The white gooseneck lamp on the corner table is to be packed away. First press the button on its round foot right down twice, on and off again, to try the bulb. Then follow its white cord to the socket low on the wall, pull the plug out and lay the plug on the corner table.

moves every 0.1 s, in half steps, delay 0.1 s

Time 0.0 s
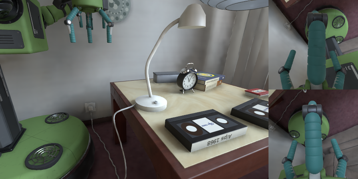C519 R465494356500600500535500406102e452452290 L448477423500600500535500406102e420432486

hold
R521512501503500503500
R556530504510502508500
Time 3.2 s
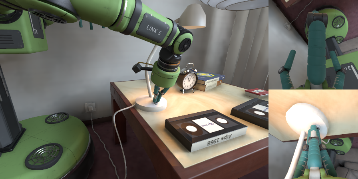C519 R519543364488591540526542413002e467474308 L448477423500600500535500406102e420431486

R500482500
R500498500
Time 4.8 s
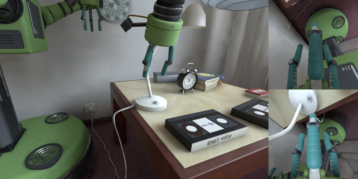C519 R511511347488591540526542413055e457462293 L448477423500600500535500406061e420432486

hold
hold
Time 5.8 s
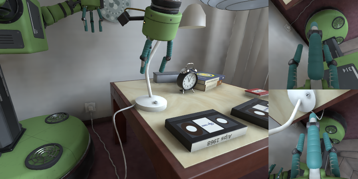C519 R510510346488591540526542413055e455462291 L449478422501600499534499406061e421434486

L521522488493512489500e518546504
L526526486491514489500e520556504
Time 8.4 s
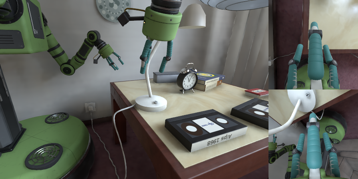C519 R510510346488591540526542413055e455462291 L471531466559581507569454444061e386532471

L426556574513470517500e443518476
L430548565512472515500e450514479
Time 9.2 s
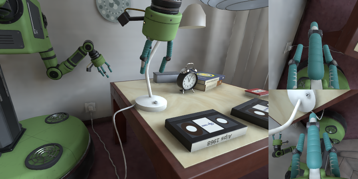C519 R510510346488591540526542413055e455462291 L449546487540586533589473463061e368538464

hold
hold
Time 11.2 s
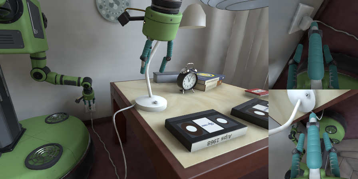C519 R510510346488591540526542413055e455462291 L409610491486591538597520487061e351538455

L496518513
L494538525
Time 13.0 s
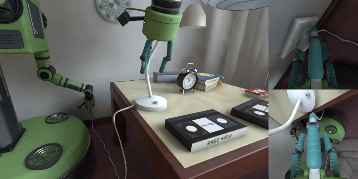C519 R510510346488591540526542413055e455462291 L406627501486591538597521487041e358538459

L510500478
L513500468499500497500e501502492
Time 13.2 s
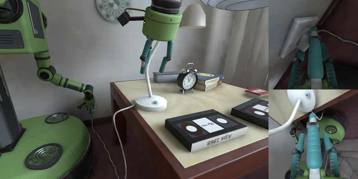C519 R510510346488591540526542413055e455462291 L406627501485591539597521487041e358538459

R500500500 L515500461
L518496460
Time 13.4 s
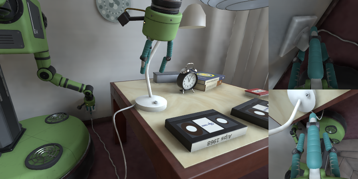C519 R510510346488591540526542413055e455462291 L406627500485591539597521488041e358539459

L519482475
L518464496
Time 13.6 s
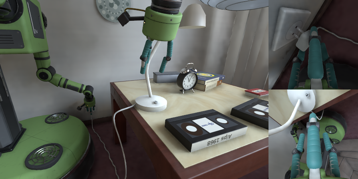C519 R510510346488591540526542413055e455462291 L408626495486591539597520487041e358539457

L524452504
L521452505
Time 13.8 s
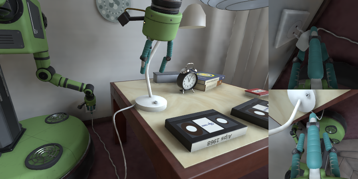C519 R510510346488591540526542413055e455462291 L410623495486591538597520487041e358539457

L516466503
hold
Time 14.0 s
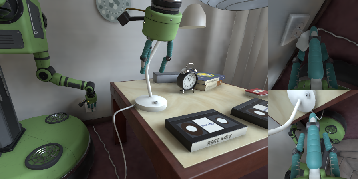C519 R510510346488591540526542413055e455462291 L412618496486591538597520487041e357539457

hold
hold
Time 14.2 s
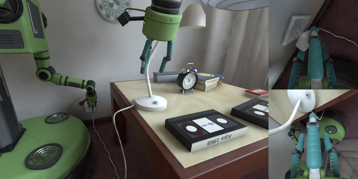C519 R510510346488591540526542413055e455462291 L412617496486591538597520487041e358539457

L506486487488494492500
L511472472478488484500
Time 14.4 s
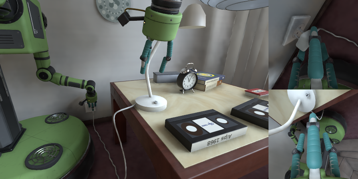C519 R510510346488591540526542413055e455462291 L413617496486592538597520487041e358539457

L516458459470486477500
L518454453468484476500
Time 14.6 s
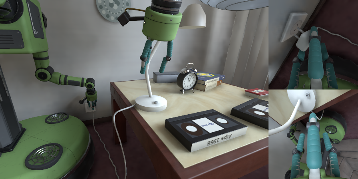C519 R510510346488591540526542413055e455462291 L414614493490595530599513490041e356539457

L520450452467484478500
L521446450467484480500
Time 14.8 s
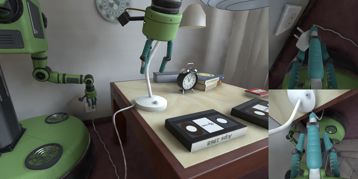C519 R510510346488591540526542413055e455462291 L416609488497598519600504494041e353538455

L522442448465484480500
L524440447465486480500e492500487
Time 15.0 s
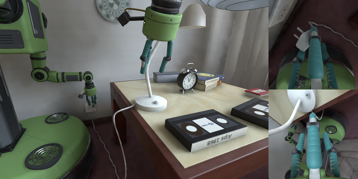C519 R510510346488591540526542413055e455462291 L417604484502600509600498499041e352538454

L527436444464486482500e498502487
L528432442463486483500
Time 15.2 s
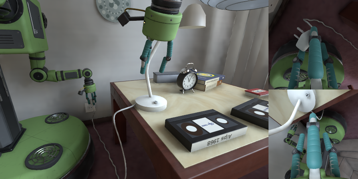C519 R510510346488591540526542413055e455462291 L420599479509600498600491504041e351538452

L531426439463484485500
L536422438462484487500
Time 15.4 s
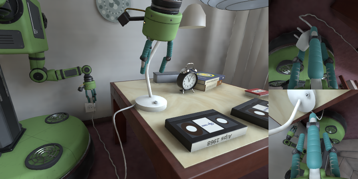C519 R510510346488591540526542413055e455462291 L422594475513599489599488509041e351539451

L538416437461486491500
L543412434459486490500e539504490
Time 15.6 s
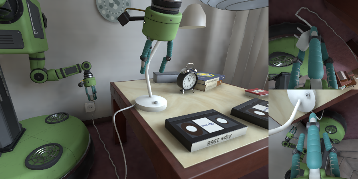C519 R510510346488591540526542413055e455462291 L426585467519595476597485517041e353539448

L548408434460486493500e533502515
L550406433461486497500e530500536
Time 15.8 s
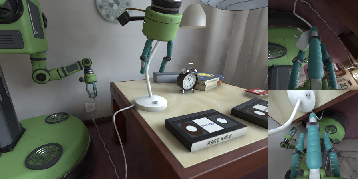C519 R510510346488591540526542413055e455462291 L428578463522592468596485522041e357540447

L553408436461488502500e537500548
L557408437465488505500e546498551
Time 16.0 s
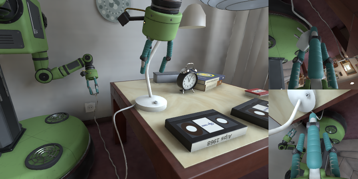C519 R510510346488591540526542413055e455462291 L433570457525587458595487528041e360540449

L562410441466488507500e557494555
L568410443469486511500e567488557
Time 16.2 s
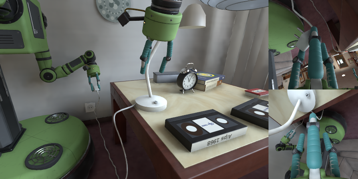C519 R510510346488591540526542413055e455462291 L438561451526582449594492533041e364540454

L572414448471486516500e579482558
L579418453474484521500e590474560
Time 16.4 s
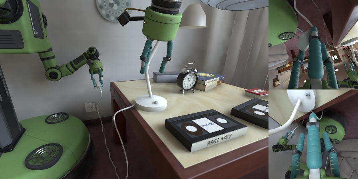C519 R510510346488591540526542413055e455462291 L446551444525577441592500539041e370539459

L587426462477482524500e598462560
L593434468482480528500e602452560
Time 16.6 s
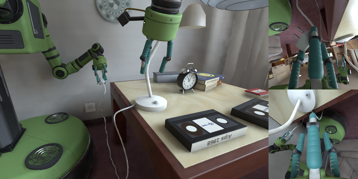C519 R510510346488591540526542413055e455462291 L453543440522574436590510543041e378537464

L598448478487478532500e603440558
L599460489490478535500e602436541
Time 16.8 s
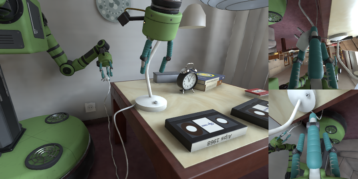C519 R510510346488591540526542413055e455462291 L460539437520572434587518546041e388532470

L595472500495476534500e598438516
L593482506499476534500
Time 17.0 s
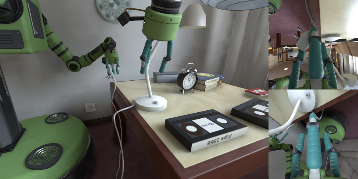C519 R510510346488591540526542413055e455462291 L471534436515572433579532552041e398526474

L590494514504474533500
L587502517506474534500
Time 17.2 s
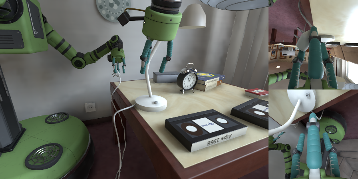C519 R510510346488591540526542413055e455462291 L477533436512573433573538556041e406521474

L582512521510474533500
L573520522511474531500
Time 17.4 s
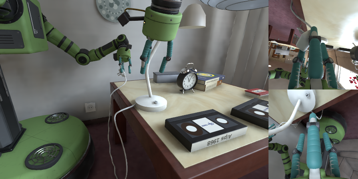C519 R510510346488591540526542413055e455462291 L487533438508576436561547563041e414515473

L553540518510482520500
L532556513505488510500
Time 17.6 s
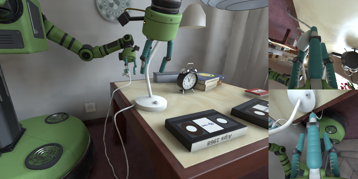C519 R510510346488591540526542413055e455462291 L493535440505579439551551569041e421508471

L515560507
L505550504
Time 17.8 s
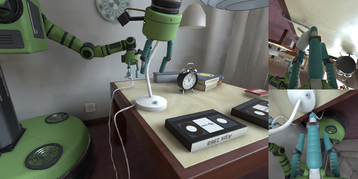C519 R510510346488591540526542413055e455462291 L496540441504580440548551571041e424505470

L502530501
hold
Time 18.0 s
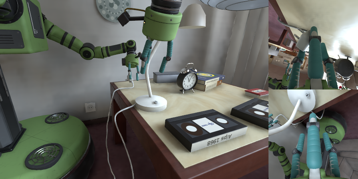C519 R510510346488591540526542413055e455462291 L496544441505579440548551571041e424506469

hold
hold
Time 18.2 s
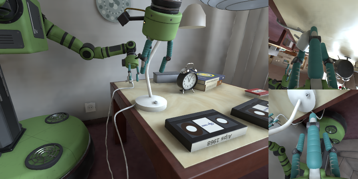C519 R510510346488591540526542413055e455462291 L496545441505580440548551571041e424506469

hold
hold
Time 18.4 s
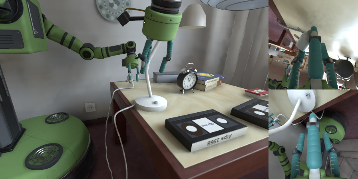C519 R510510346488591540526542413055e455462291 L496545441505580440548551571041e424506469

hold
L500502500502500501520
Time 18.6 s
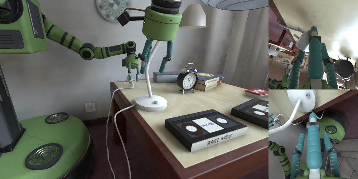C519 R510510346488591540526542413055e455462291 L496545441505580440548551571041e424506469

L499500502
hold
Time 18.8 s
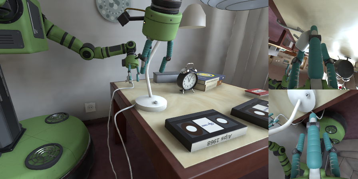C519 R510510346488591540526542413055e455462291 L496545441505580440548551571053e424506469

L501494504
L499478515
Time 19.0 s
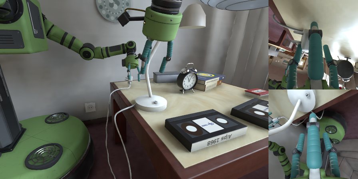C519 R510510346488591540526542413055e455462291 L496545441505580440548551572061e424506469

L497460527
L495446532
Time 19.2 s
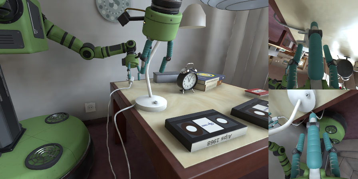C519 R511510346488591540526542413055e455462291 L496543443505580440548551572061e424506469

L493442533498502499500
L487430527495508496500
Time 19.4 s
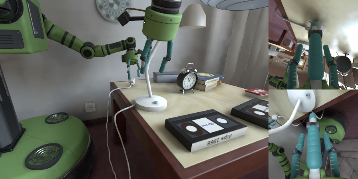C519 R510510346488591540526542413055e455462291 L495538446505580440548550572061e424504471

L477418520490514492500
L468408508487520487500e490488535
